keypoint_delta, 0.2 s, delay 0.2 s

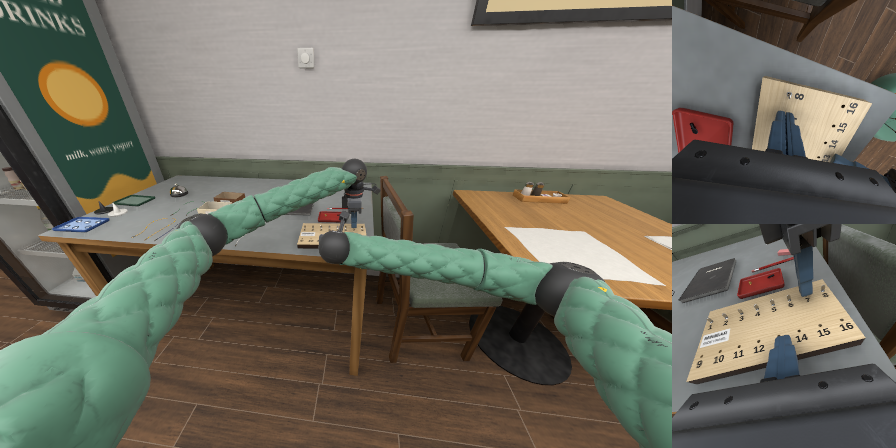R 11 447 671, 6 48 88, 100 0 -7, 0. L 70 443 775, 3 100 0, -2 0 -100, 0. Camera 479, 0 49 87, 100 0 0

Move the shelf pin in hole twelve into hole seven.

R501508502500505498500505498 L500513500499499505499499496
